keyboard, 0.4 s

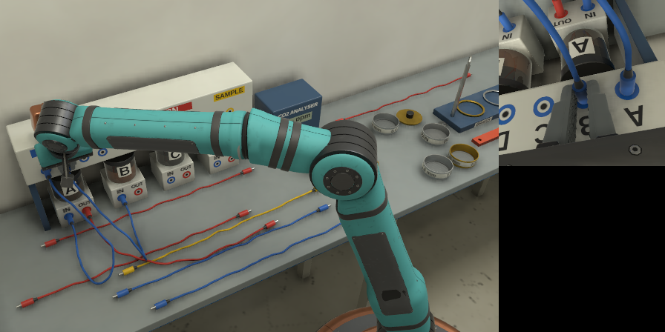R -419 847 942, -25 87 44, -88 -1 -48, 12. Camera 1056, 0 67 74, 100 -1 0

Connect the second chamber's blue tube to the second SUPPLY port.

> a1 r1 s3 q1 z15
